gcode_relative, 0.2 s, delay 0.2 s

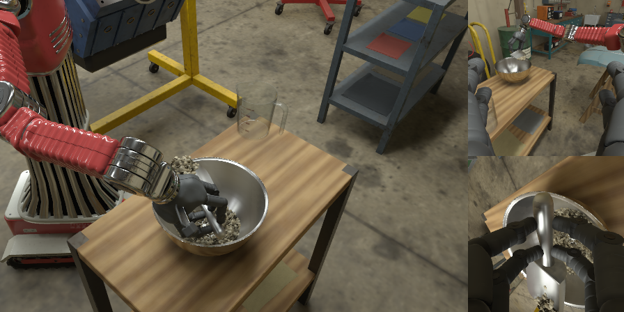R 543 -721 180, 52 21 -83, -79 -27 -56, 13, tips 18 -15 144, 18 13 144, -18 12 144, -18 -10 143. L 499 43 416, -26 -96 -7, -97 26 0, 126, tips 18 74 147, 18 -74 147, -18 -74 147, -18 74 147. Camera 513 -1221 828, 10 72 -69, 100 -8 6

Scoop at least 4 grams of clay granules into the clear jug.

T1 G91 G1 X24.6 Y33.9 Z2.4 A1.0 B0.1 C-0.4 S0.0
